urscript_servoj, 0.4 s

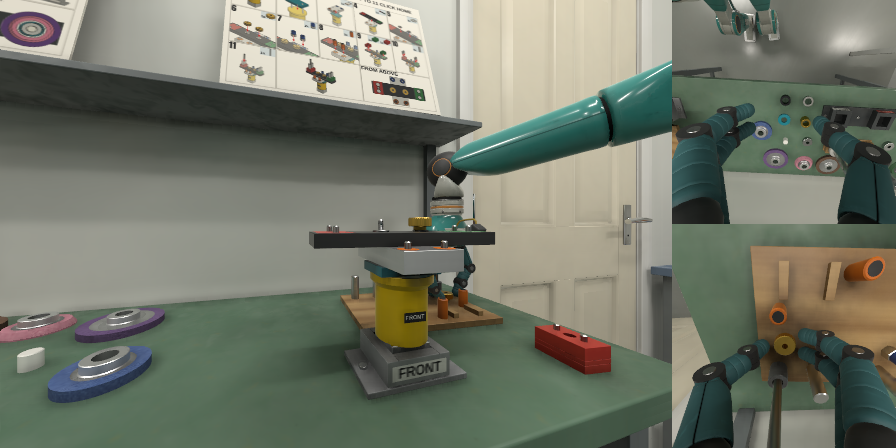R joints 105 83 -85 91 100 -79 -57, 536 -370 29, 0 0 -100, 5 100 0, 31, tips 0 -25 145, 12 23 146, -12 23 146. L joints 144 90 -82 131 129 -96 -19, 320 210 233, 0 -1 -100, 4 100 -1, 64, tips 0 41 145, 12 -40 147, -12 -40 147. Torso joints 408. Base. Head -18 0. Camera 185 -28 159, 95 -31 0, -31 -95 0
servoj([1.8272, 1.4544, -1.4922, 1.5958, 1.7500, -1.3794, -0.9911]) # right
rq_move(192) # right
set_thumb([0.000, -0.025, 0.145]) # right
set_index([0.012, 0.023, 0.146]) # right
set_middle([-0.012, 0.023, 0.146]) # right
servoj([2.5141, 1.5695, -1.4255, 2.2855, 2.2493, -1.6693, -0.3311]) # left
rq_move(126) # left
set_thumb([0.000, 0.041, 0.145]) # left
set_index([0.012, -0.040, 0.147]) # left
set_middle([-0.012, -0.040, 0.147]) # left
set_torso([0.408])
set_base([0.000, 0.000, 0.0000])
set_head([-0.3148, 0.0012])

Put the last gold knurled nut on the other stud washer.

servoj([1.8237, 1.4541, -1.4926, 1.5966, 1.7483, -1.3755, -0.9904]) # right
rq_move(208) # right
set_thumb([0.000, -0.021, 0.145]) # right
set_index([0.012, 0.018, 0.146]) # right
set_middle([-0.012, 0.019, 0.146]) # right
set_index([0.012, -0.039, 0.147]) # left
set_middle([-0.012, -0.039, 0.147]) # left
set_base([0.000, 0.000, 0.0002])
set_head([-0.3132, 0.0012])
